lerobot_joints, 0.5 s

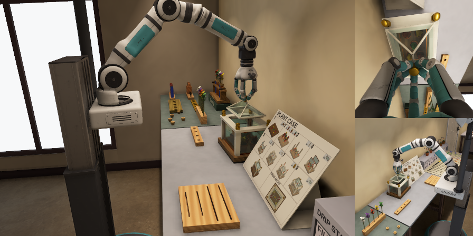R joints -7 37 81 0 62 -112, 674 77 1105, -1 0 -100, -49 87 0, 17, tips 0 -16 146, 16 -5 147, 10 14 146, -9 13 146, -15 -5 146. Torso joints 790. Base. Camera 159 -1136 1430, 14 94 -31, 99 -16 -5
{"j1.pos": -7.0, "j2.pos": 36.9, "j3.pos": 81.5, "j4.pos": 0.2, "j5.pos": 61.7, "j6.pos": -112.4, "grip.pos": 11, "thumb_x.pos": 0.0, "thumb_y.pos": -16.2, "thumb_z.pos": 145.8, "index_x.pos": 16.1, "index_y.pos": -5.1, "index_z.pos": 146.7, "middle_x.pos": 10.0, "middle_y.pos": 13.6, "middle_z.pos": 146.4, "ring_x.pos": -9.2, "ring_y.pos": 13.2, "ring_z.pos": 146.4, "little_x.pos": -14.9, "little_y.pos": -4.8, "little_z.pos": 146.3, "t1.pos": 790.4, "forward.pos": 0.0, "left.pos": 0.0, "turn_left.pos": 0.0}

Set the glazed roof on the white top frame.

{"j1.pos": -6.6, "j2.pos": 40.2, "j3.pos": 80.3, "j4.pos": 1.7, "j5.pos": 61.5, "j6.pos": -112.8, "grip.pos": 9, "thumb_x.pos": 0.0, "thumb_y.pos": 7.7, "thumb_z.pos": 129.9, "index_x.pos": -18.7, "index_y.pos": 5.9, "index_z.pos": 118.8, "middle_x.pos": -11.0, "middle_y.pos": -15.1, "middle_z.pos": 119.5, "ring_x.pos": 11.6, "ring_y.pos": -15.6, "ring_z.pos": 118.6, "little_x.pos": 17.9, "little_y.pos": 6.1, "little_z.pos": 119.5, "t1.pos": 790.5, "forward.pos": -0.1, "left.pos": 0.0, "turn_left.pos": 0.0}
